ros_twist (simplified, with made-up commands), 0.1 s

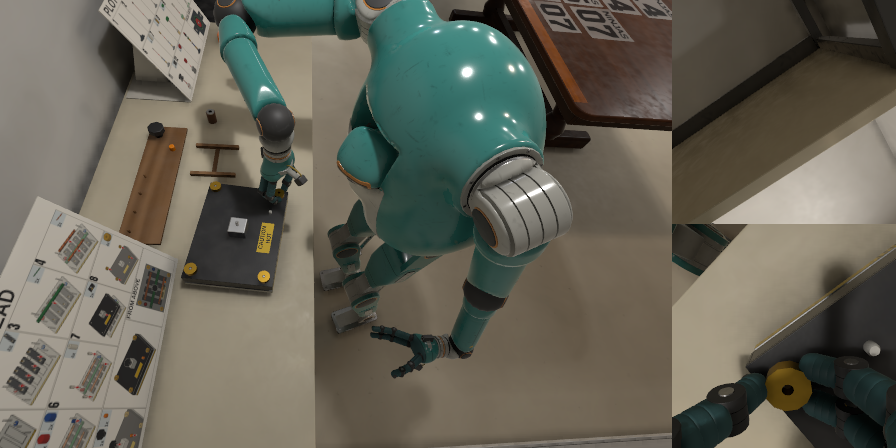R 289 -96 827, -1 -1 -100, 82 57 -1, 17, tips 0 -17 145, 12 17 146, -12 18 146. L 102 323 610, 97 -19 14, 7 81 58, 126, tips 0 75 145, 12 -74 147, -12 -74 147. Base. Camera 380 392 1544, -24 -44 -86, -95 30 12

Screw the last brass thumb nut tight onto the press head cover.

right_twist: {linear: {x: -0.003, y: 0.003, z: -0.001}, angular: {x: -0.03, y: 0.00, z: -2.05}}
right_gripper: {position: 0.002}
right_thumb: {thumb_x: 0.000, thumb_y: 0.000, thumb_z: 0.000}
right_index: {index_x: 0.000, index_y: 0.010, index_z: 0.010}
right_middle: {middle_x: 0.000, middle_y: 0.000, middle_z: 0.000}
left_twist: {linear: {x: 0.000, y: 0.000, z: 0.000}, angular: {x: 0.00, y: 0.00, z: 0.00}}
left_gripper: {position: 0.126}
left_thumb: {thumb_x: 0.000, thumb_y: 0.000, thumb_z: 0.000}
left_index: {index_x: 0.000, index_y: 0.000, index_z: 0.000}
left_middle: {middle_x: 0.000, middle_y: 0.000, middle_z: 0.000}
cmd_vel: {linear: {x: 0.000, y: 0.000}, angular: {z: 0.00}}
